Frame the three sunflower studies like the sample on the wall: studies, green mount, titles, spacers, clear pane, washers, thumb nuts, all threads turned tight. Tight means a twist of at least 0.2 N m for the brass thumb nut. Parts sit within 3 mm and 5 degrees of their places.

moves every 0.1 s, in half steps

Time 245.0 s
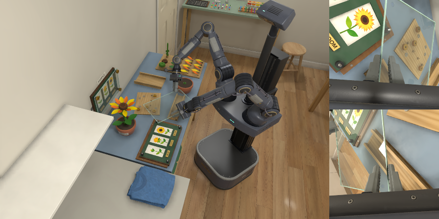C545 R529801589496574433455559567015e588712663 L525802530438575523454441566015e613703501

B487502556
B490501546
B492501538
B494501525
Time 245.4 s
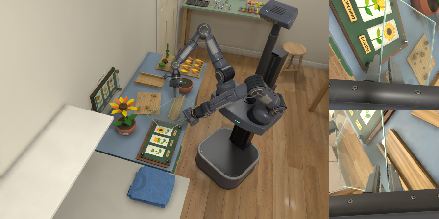C545 R531801574504574433447559561015e579712654 L534802515435575515446441560015e627703497

B496500513
hold
hold
R502498496
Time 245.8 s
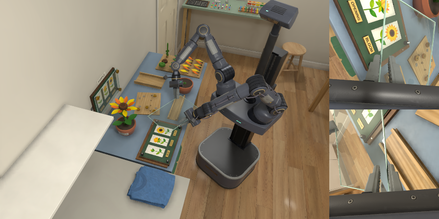C545 R532801573505574433446559560015e578712653 L535802514435575515445441559015e629703497

hold
hold
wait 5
R496500487500496502500 L500498500500498500500
R487504478500494502500 L497500492500496500500
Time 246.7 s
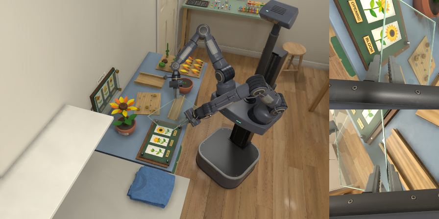C545 R531801573506574433446559560015e577712653 L535802514435575514445441559015e629703497

R476506469500490502500 L492504483500492500500
R468508462500488502500 L491506477500490500500
R461510455500484502500 L490508470500486500500
R458510450500484502500 L490508467500484500500
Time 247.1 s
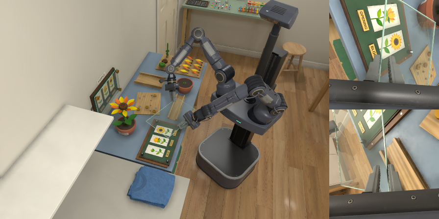C545 R525804566512574433441559555015e567718650 L533804508434575508440441554015e627704499

R456510446500484502500 L488508464500484500500
R457512444500482502500 L488508464502484500500
R455512444500482502500 L486508464502484500500
R457512444500484504500 L486508466500484500500
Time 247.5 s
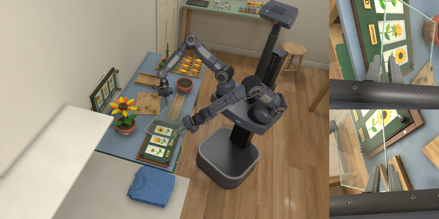C545 R515806556521574435435559547015e554727641 L531807499433575500434441546015e624706500

R457512444500484504500 L486508466500484500492
R457512442500484502500 L486508466500484500500
R455512440500482502500 L484508466500484500500
R455514440500484502500 L484510466502484500500
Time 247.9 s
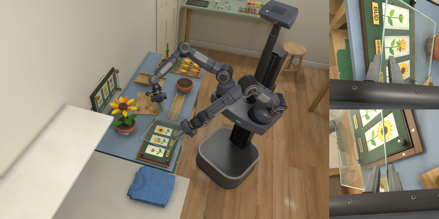C545 R505809546528574439429559538014e543736630 L528810491434575492428441537015e621709504

R455514440498484504500e457556426 L484510468502484500500
R457514440498484504500e461560423 L486510468500484500500
R463514445500484504500 L487510472500486500500
R470514452500488502500 L487512476500488500500
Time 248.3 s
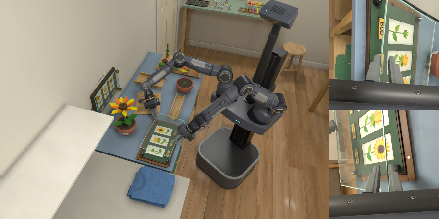C545 R495813535536574442425559529014e535748614 L525813483435575484425441528014e617713508

R479514461500492502500 L490512483500492500500
R486512470498494502500 L493510491500494500500
R494506481 L496504500
hold
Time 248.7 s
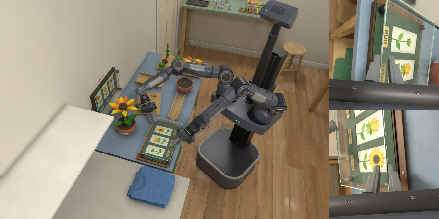C545 R491816530539573444424559526014e533754604 L523816480436574480423441524014e614717509

hold
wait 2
L499496506
R505500493 L498498504
R505504491 L498502502
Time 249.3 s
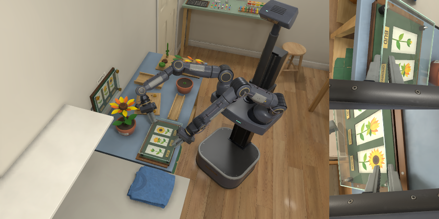C545 R491816529538573444424559526014e533754604 L523816479436574480423441524014e614717509

R505506493 L498504504
R505504495 L499504506
R505506495 L499504506
R507508495 L499506506
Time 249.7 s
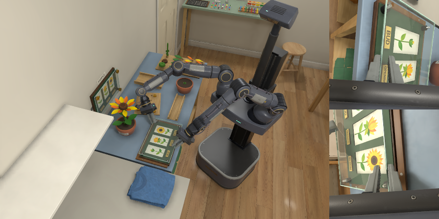C545 R491818529538574444424559526014e533755603 L523818479436575480423441524014e613718508

R505510495 L499508506
R505510495 L499508506
R505506495 L499504506
L497500506
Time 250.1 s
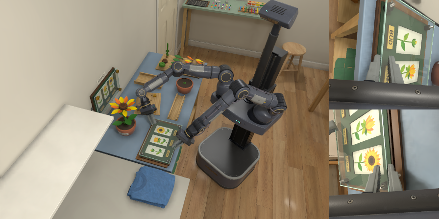C545 R491820529538573444424559526014e533756603 L523820479436574480423441524014e613719507

R505498495
L499496506
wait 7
R505498495 L499496506
R505500495 L499498506
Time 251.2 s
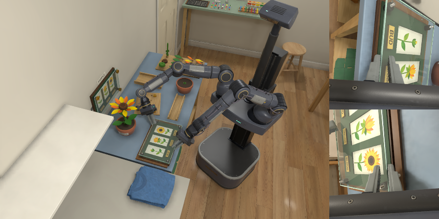C545 R491820529538573444424559526014e533756603 L523821479436574480423441524014e613720507

R505502495 L497500506
R505502495500500504514 L497500506500502500514
hold
hold
